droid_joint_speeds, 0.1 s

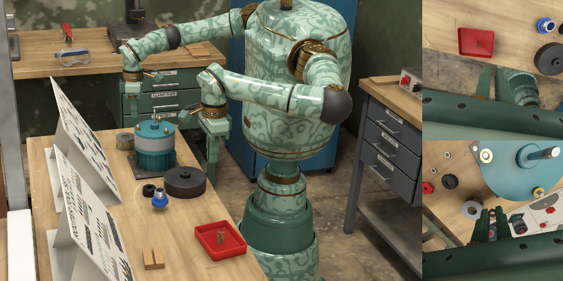R joints 78 22 -75 84 116 -120 -65, 508 -103 163, -1 0 -100, 26 97 0, 12. L joints 102 77 -93 114 132 -115 78, 392 386 241, 0 0 -100, 3 -100 0, 10. Torso joints 399. Base. Camera 822 1706 979, -27 -85 -45, -96 29 4

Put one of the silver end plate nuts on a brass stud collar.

[-0.02, -0.39, 0.21, -0.23, 0.06, -0.33, -1.63, 1.00, 0.00, 0.00, 0.00, 0.00, 0.00, 0.00, 0.00, 0.91, 0.000, 0.000, 0.000, 0.00]
